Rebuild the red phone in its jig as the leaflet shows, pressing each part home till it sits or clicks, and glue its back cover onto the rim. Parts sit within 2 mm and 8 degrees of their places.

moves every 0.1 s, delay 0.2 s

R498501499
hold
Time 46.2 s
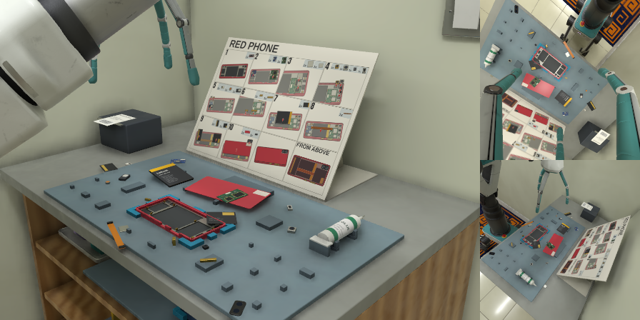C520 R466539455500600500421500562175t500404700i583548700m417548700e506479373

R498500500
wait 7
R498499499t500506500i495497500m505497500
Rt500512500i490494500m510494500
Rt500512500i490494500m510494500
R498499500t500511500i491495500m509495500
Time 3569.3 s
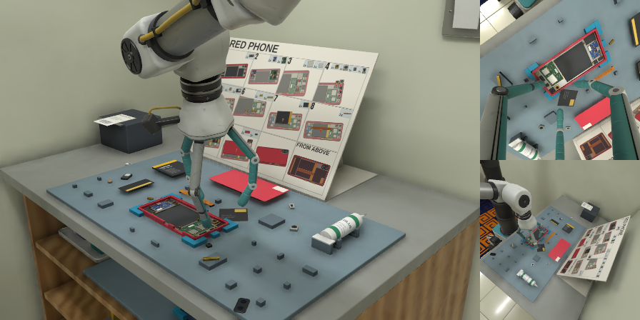C520 R492591437507598520530479593073t500457700i537521699m463521699e514486341

hold
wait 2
R500501504501500500500t500506487i495497485m505497485
R502501510t500511472i490494470m510494470
R505501518502500499500t500512471i491495472m509495472
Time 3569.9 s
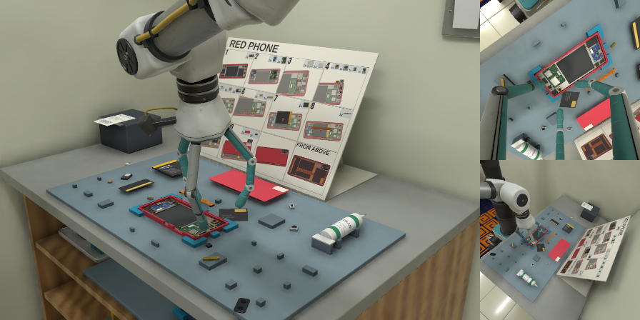C520 R491591435506598520530479593072t500457699i537521698m464521698e514486340

R506501522502500499500t500502498i499500500m501500500
R506501520502500499500t500504498i496498498m504498498
R504501515502500499500t500499499i500500499m499500499
Rt500502494i497498494m503498494
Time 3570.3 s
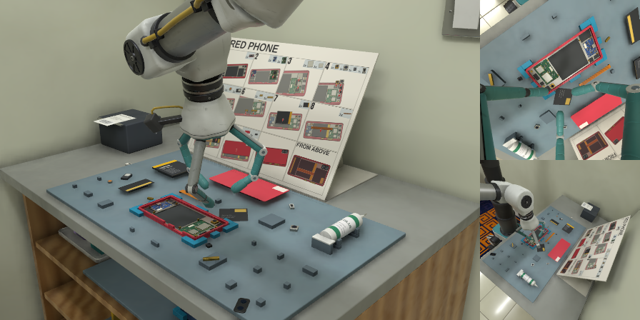C520 R493592441507597522530477593051t500468677i528516677m473516677e514487343

Rt500503497i497498497m504498497
Rt500506497i493496497m507496497
R498501500i495497497m505497497
R498506500t500498498i504502499m496502499
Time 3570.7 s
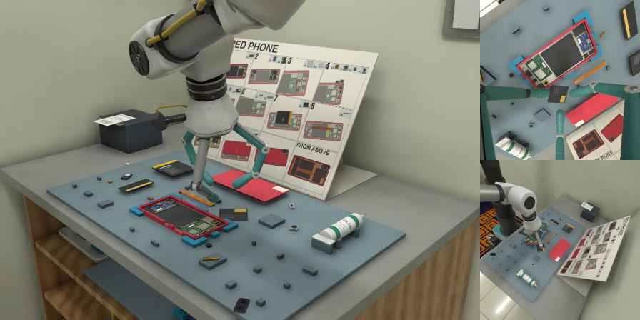C520 R495592444508597523530476592039t500473670i522513670m478513669e514488345

R498512500i506503499
R498519500m495503500
R499523499
R499520499
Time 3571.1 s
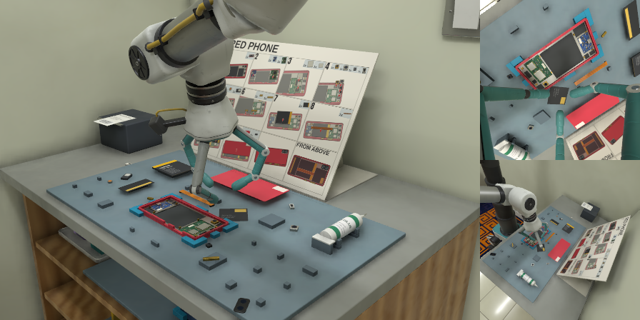C520 R494594444507597523530476592042t500472668i524514668m476514668e513489346

R498516499
R498510500
R498508500
R499507500e501499506
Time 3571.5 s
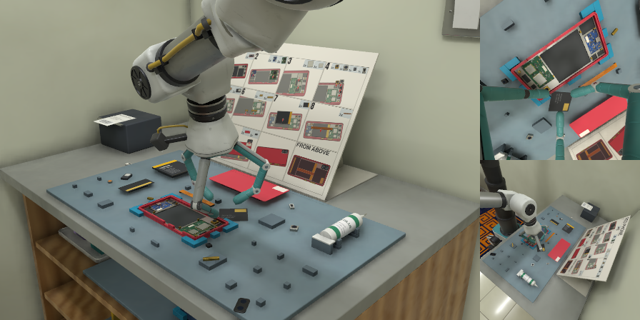C520 R495600444508597523530476592044t500472668i525514667m475514668e512492347

R499506500e501499505
R499504500
hold
Rt500498501
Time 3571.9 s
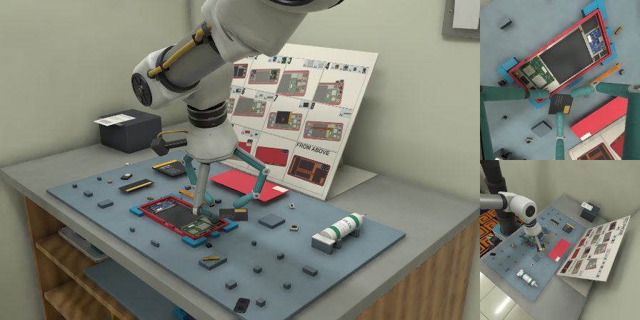C520 R495602444508597523530476592043t500473667i525514667m475514668e512492348

hold
Rt500497502
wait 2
R499495499500499500500t500503501i495498500m505497499
R500490498500497499500t500504501i491495500m505497500
R506488497498490498500t500504500i496498500
R512492494496481496500t500505500i496498500m504498500
R518496493494472495500t500505500i498499500m504498500
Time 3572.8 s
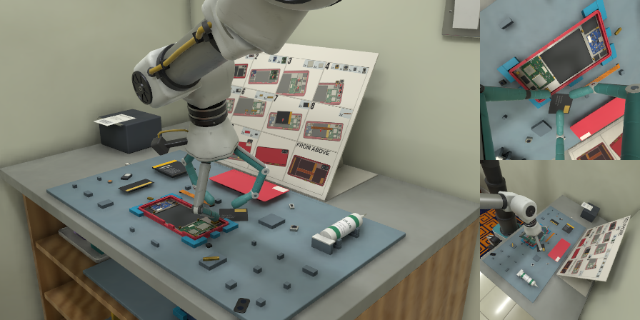C520 R495601444507597523529476593035t500475667i520512667m479512667e512492347

R521499492493468495500t500502499i496498499m503498499
R523500491492466495500t500501500i499499500m501499500
R523500490492465496500
R523500490492465496500t500501501e506482511
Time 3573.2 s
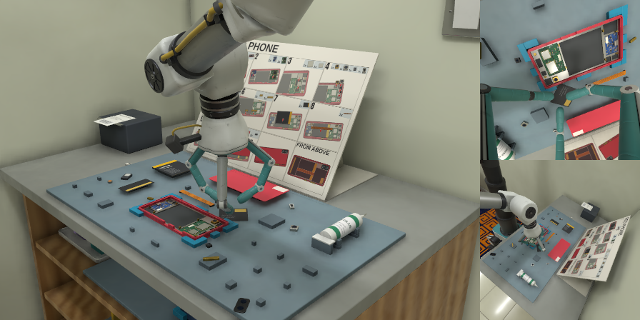C520 R500599442506598520503480598025t500481667i516509667m484510667e514487347

R523499491493465497500
R523499491493465497500
R522500491493465498500
R522500490493464498500
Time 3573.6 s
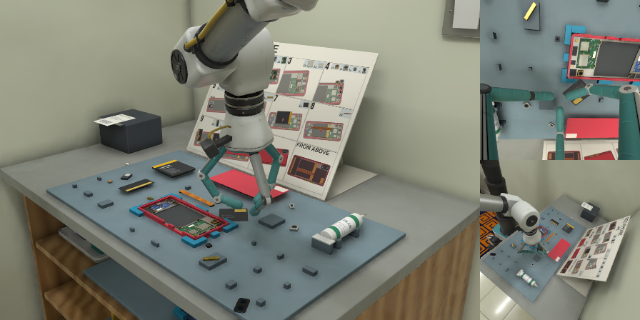C520 R508599439504599513463489592024t500481668i516509667m484509667e516481349

R522500490493465499500
R522500491494465499500
R521500491495467499500e502492513
R518500493495471500500e502492515
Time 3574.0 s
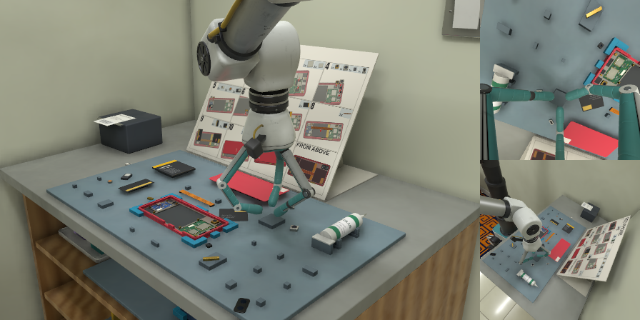C520 R516599435502600507429496571024t500482668i516509667m484509667e517477351

R515499494496476500500
R510500495497482500500
R506500496498488500500
hold
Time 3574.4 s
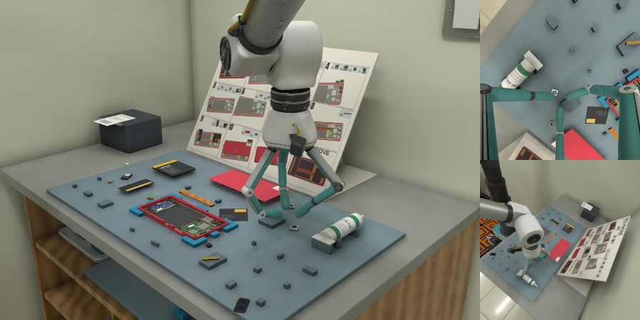C520 R523599433500600502409499543024t500482668i516509667m484509667e518474354

R501500499499497500500
hold
hold
hold
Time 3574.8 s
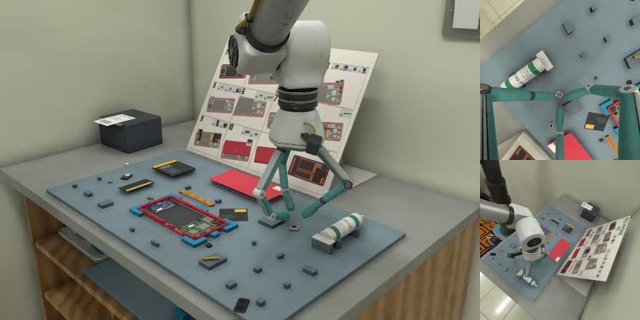C520 R525599432500600500405500533024t500482668i516509667m484509667e518473354

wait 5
R497499499
hold
hold
hold
R499500500
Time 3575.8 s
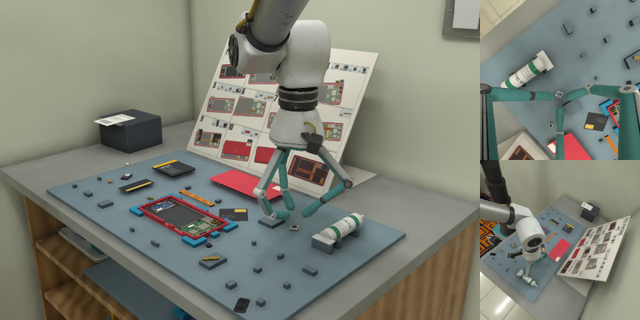C520 R525599432500600500405500532024t500482668i516509667m484509667e518473354

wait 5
R498506500
R498512500500499499500
R498516500500498499500
R499515500
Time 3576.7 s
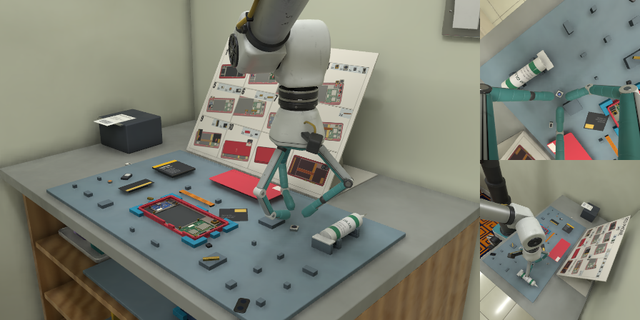C520 R525599432500600500405500532024t500482668i516509667m484509667e518473355

R499512500
R499510500
hold
hold
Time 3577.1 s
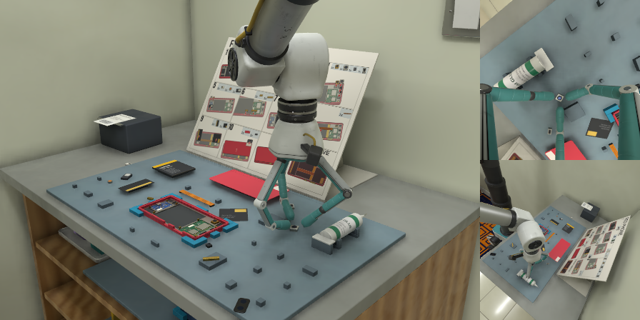C520 R525604432500600500405500530024t500482668i516509667m484509667e517476356

R498501499
Rt500503500i498499500m502499500
Rt500505500i496498500m504498500
Rt500505500m504498500
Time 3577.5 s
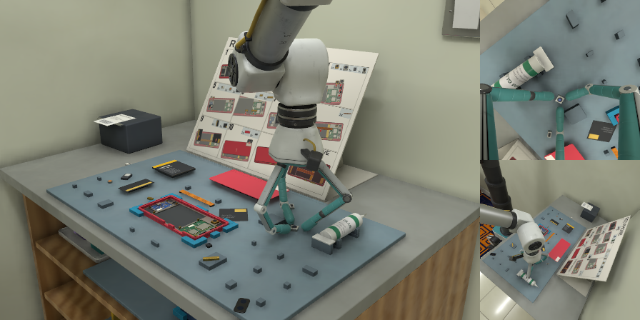C520 R525605432500600500405500530024t500482668i515509667m484509667e517477357

Rt500505500i496498500m504498500
Rt500505500i496498500m504498500
Rt500505500i496498500m504498500
Rt500501499i498499499m502499499
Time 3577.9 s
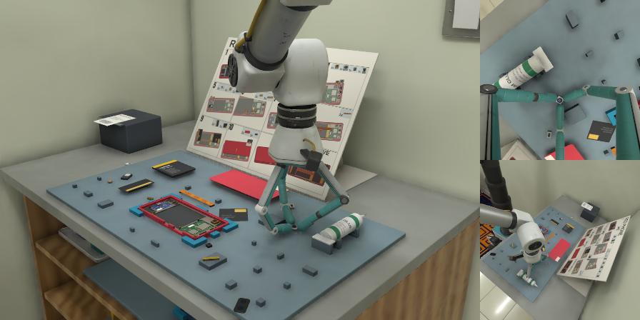C520 R525605432500600500405500530012t500488668i511506667m488507667e517477357

Rt500503497i495497497m504497497
Ri495497496m505497497
hold
Rt500503499i494497497m505497497
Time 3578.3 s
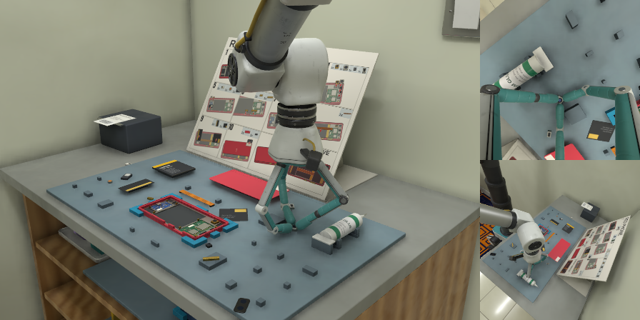C520 R525605432500600500405500530010t500491666i511506668m489506667e517477357

Rt500504498i493497496m506497496
Ri493496496m507496496
hold
hold
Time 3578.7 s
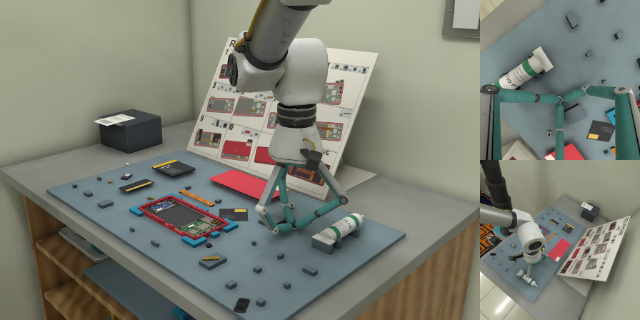C520 R525605432501600500405501530010t500491666i511506667m489506667e517477357

R498499499
R498498499
R499495499
R499492500
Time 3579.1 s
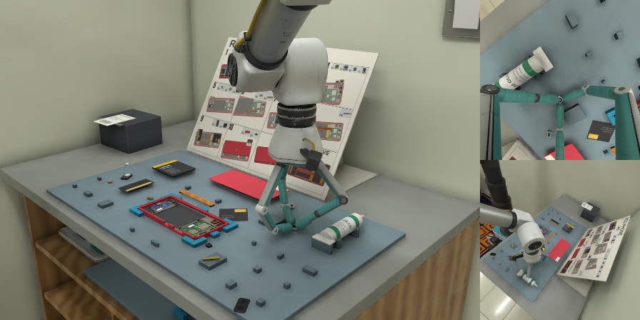C520 R525605432501600500405501530010t500491666i511506667m489506667e517477357

R499491500
R498490500
R498491500
R498492500
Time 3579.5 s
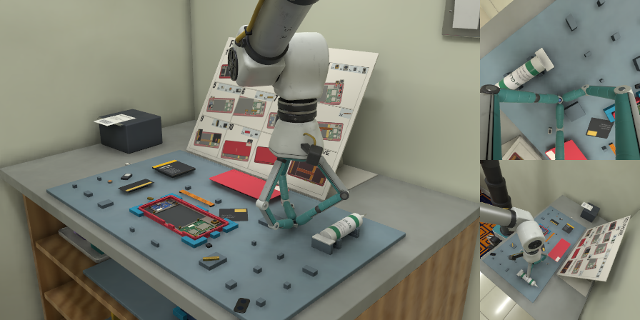C520 R525603432501600500405501530010t500491666i511505667m489506667e517476356

hold
Rt500505497i492497495
hold
R498500499
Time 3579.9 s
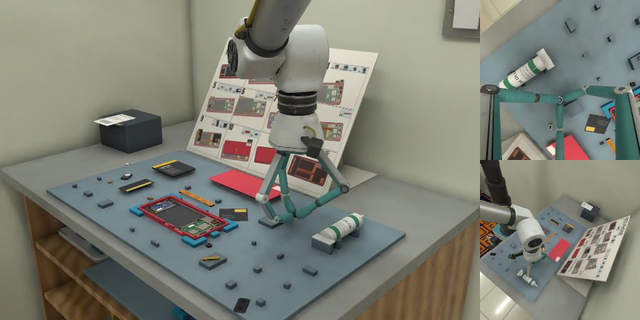C520 R525600432501600500405500530010t500491666i511505667m489506667e518475355

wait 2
R492499500500503500500
R483499501500507500500
R467499502500514500500
R453499503500520500500e499505507
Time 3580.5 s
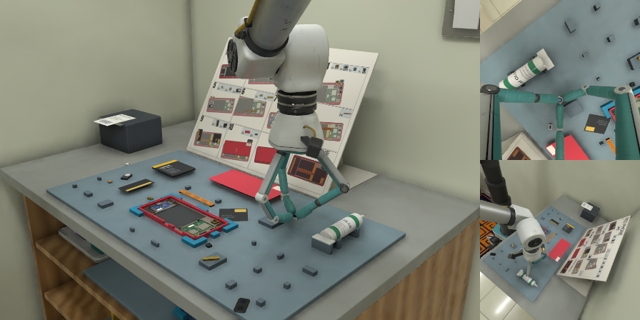C520 R524600432500600500405500531010t500491666i511506667m489506667e518475355

R443500505500524500500
R440500505500526500500
R445501505500524501500
R454501503500520501500
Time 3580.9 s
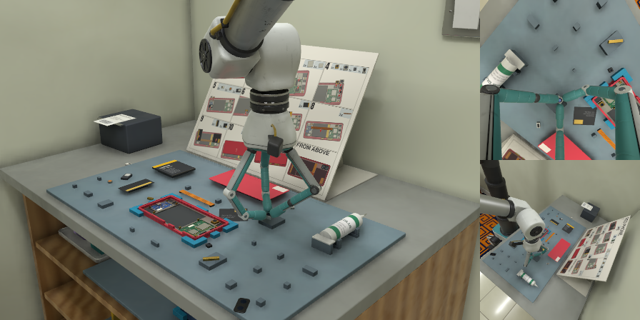C520 R512600433501600500413500549010t500491666i511506667m489506667e517476355

R469503502500514501500
R481506501
R491505501500503500500
hold
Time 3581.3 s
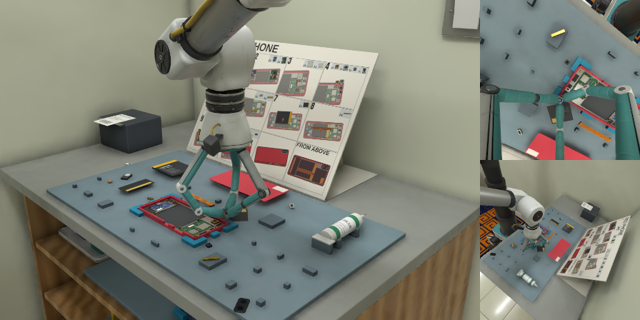C520 R496600434500600500427500569010t500491666i511506667m489506667e516480357

hold
R498501499
hold
hold
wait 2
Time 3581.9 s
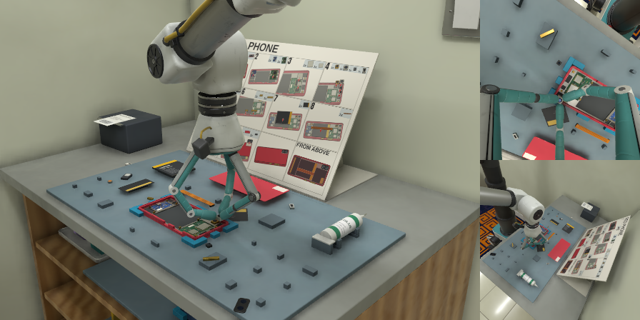C520 R494601435500600500429500570010t500491666i511506667m489506667e516481358

hold
Ri491498496
hold
Rt500504498i493498496m506496497
Rt500502499i494499497m505497498
hold
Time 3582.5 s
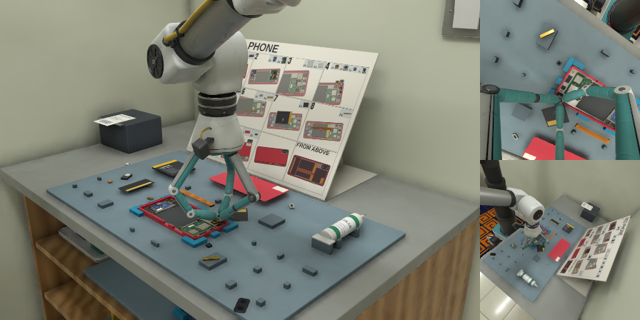C520 R494601435500600500429500570010t500491666i511506667m489506667e516481358

Rm505497497
Ri495498497
hold
hold
